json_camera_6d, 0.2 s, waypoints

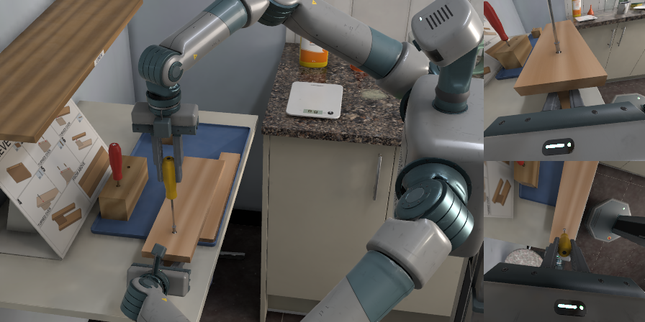R -154 30 1494, 0 82 57, 100 5 -8, 27. L -154 229 1627, 17 -17 97, 98 10 -15, 18. Base. Camera 1136, 0 -83 -56
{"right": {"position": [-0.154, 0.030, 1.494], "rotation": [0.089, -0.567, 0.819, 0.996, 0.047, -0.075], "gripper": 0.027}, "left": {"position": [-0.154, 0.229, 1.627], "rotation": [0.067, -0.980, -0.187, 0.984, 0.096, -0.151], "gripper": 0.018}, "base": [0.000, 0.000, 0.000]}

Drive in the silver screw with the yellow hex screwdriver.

{"right": {"position": [-0.155, 0.032, 1.495], "rotation": [0.159, -0.564, 0.810, 0.987, 0.092, -0.130], "gripper": 0.000}, "left": {"position": [-0.154, 0.230, 1.628], "rotation": [0.065, -0.983, -0.173, 0.986, 0.090, -0.142], "gripper": 0.000}, "base": [0.000, 0.000, 0.000]}
